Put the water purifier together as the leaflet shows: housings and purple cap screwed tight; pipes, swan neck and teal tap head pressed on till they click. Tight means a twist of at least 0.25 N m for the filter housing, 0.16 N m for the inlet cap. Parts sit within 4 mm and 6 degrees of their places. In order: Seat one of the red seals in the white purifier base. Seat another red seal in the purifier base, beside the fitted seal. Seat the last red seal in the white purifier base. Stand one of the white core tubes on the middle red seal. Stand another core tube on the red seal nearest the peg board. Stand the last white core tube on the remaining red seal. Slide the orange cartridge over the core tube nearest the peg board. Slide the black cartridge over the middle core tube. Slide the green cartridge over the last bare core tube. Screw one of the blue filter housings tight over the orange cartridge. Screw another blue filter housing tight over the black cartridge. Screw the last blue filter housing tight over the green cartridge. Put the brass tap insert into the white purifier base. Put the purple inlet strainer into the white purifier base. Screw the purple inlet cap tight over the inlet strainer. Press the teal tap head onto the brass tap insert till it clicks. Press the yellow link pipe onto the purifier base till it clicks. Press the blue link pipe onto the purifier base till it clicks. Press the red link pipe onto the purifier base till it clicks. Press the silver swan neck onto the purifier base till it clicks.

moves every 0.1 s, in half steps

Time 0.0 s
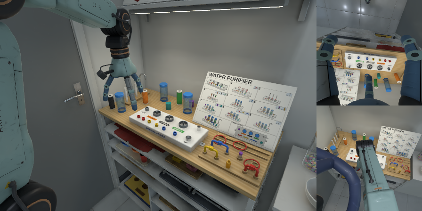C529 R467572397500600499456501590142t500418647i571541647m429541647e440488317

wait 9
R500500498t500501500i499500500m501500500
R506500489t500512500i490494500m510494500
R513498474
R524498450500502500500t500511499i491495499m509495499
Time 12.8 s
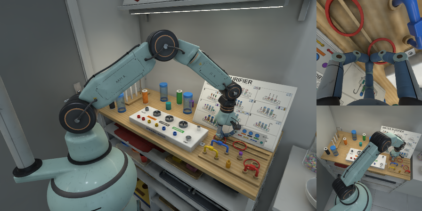C529 R571643422500600500404500529003t500491633i509505633m493504633e501529412

R502496502
R505494505
R508494510
R510498512i495496496m503498497
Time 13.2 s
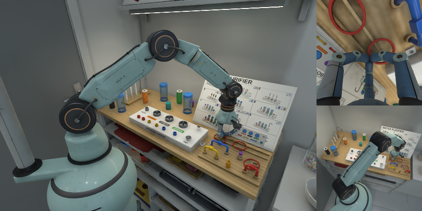C529 R572642423500600500404500529003t500491633i509505633m493504633e501530412

R512500513
R510504510
R508506510
R505508507
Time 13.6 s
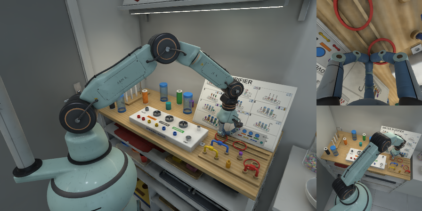C529 R575643425500600500404500529003t500491633i509505633m493504633e503532413

hold
R502502500
hold
hold
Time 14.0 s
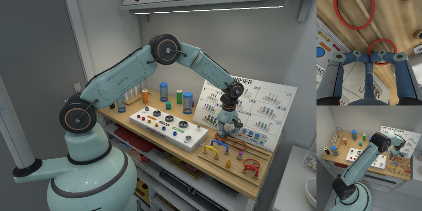C529 R575644425500600500404500529003t500491633i509505633m493504633e503533413

Rt500502498i496496497m503499498
R500498500t500501499i499499499m501500499
Rt500499500i501501500m499501500
R500498500t500497500i503502500m497502500
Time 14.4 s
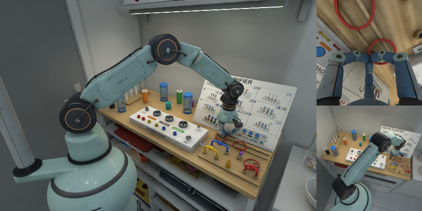C529 R575644425500600500404500529003t500491633i509505633m492504633e503533413

R500488500t500494500i505503500m495503500
R498476500500504500500t500484502i514508500m484509500
R496468497500524498500t500484500m485509500
R493466493498546498500
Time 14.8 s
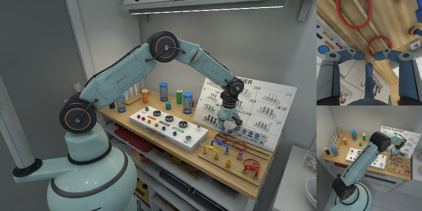C529 R575639425501600500407501536029t500477634i520511633m481511633e501530413

R490472488496568499500m495503500
R491480486496586497500i502501500
R492488488497594495500
R494490491497596495500
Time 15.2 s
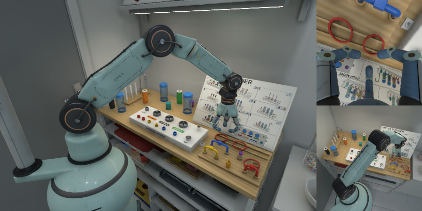C529 R573634422502600496444504583040t500472633i524514633m476514633e498525413

R495494493499596496500
R497496493499594494500
R497496493498596491500
R497498495498596491500
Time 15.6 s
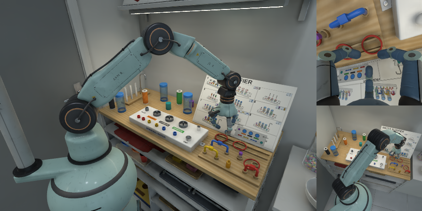C529 R572633421503600492514507599040t500472633i524514633m476514633e497524413

R499498496500596492500
R499498496500596490500
R497498493498592487500
R497498493498594487500
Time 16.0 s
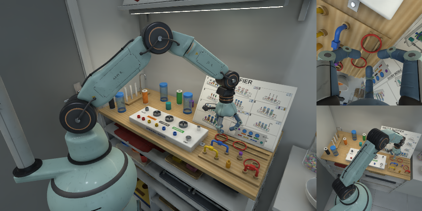C529 R572633420505599488576504564040t500472633i524514633m476514633e496523414

R497498493501594486500
R495498493501592486500
R495498493500578488500
R497500493500562490500
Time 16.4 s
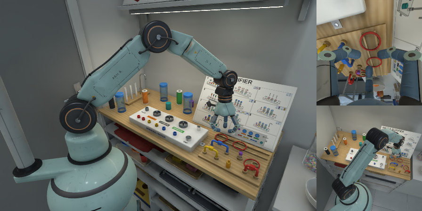C529 R571632418505599484600495504040t500472633i524514633m476514633e495522414

R499500494502544492500
R499498496501526494500
R498498498500512498500
hold
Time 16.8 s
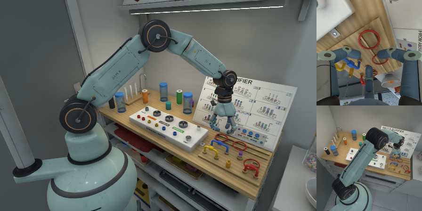C529 R570632417506598483598491480040t500472633i524514633m476514633e495522414

R500500498500500500500
hold
R500502500t500496500i505503501m495503501
R500506502t500492507i512507512m488507512
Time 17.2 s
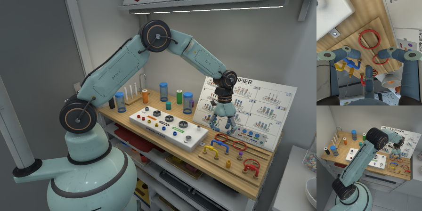C529 R570632417506598483598491480044t500470633i526515633m474515633e495522414

R500512502t500483514i512507512m488507512
R500520502i512507511m488507511
R500526502
R500526502
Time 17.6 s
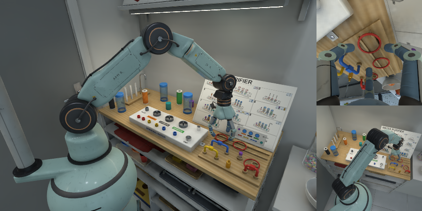C529 R570637417506598483598491480075t500455647i540523646m460523646e496524414

R502524502
R502524500t500499499
R500520498t500499500
R500514498
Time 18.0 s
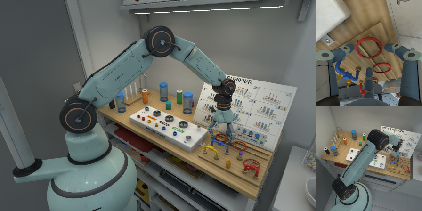C529 R570642417506598483598491480077t500454647i541523647m460523646e498527415

R500508498
hold
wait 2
Rt500505500i495497500
hold
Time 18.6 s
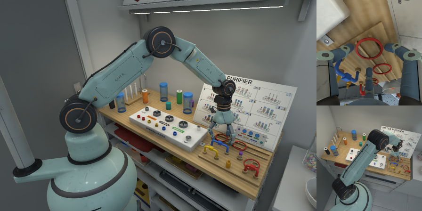C529 R570642417506598483598491480076t500454647i540523647m460523646e499527415

hold
hold
hold
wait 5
R500496500
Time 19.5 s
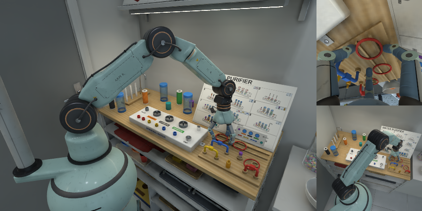C529 R570642417506598483598491480071t500458647i536521647m460523646e499527415

R500486500500498502500
R498476502500494502500
R496482501500494502500
R498492502
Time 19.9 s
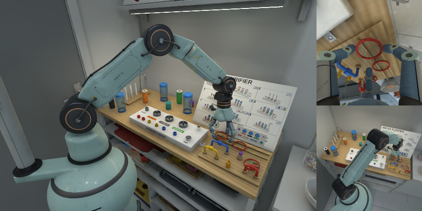C529 R570639417505598483598492483071t500458647i536521647m460523646e497525415

hold
hold
R500500500
hold
R495496505500496500500
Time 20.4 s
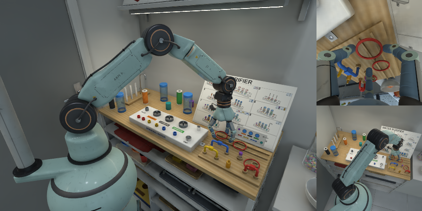C529 R570638417505598483598492484071t500458647i536521647m460523646e497525415

R485492511500492502500
R473486521501478504500
R464478529501462506500
R456476534502444509500
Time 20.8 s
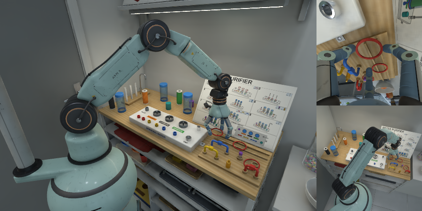C529 R565635422505599485600495501071t500458647i536521647m460523646e493521416

R452478537504430513500
R452482537504420513500t500501500
R454486536504416511500t500502499
R454490534504412511500t500503499
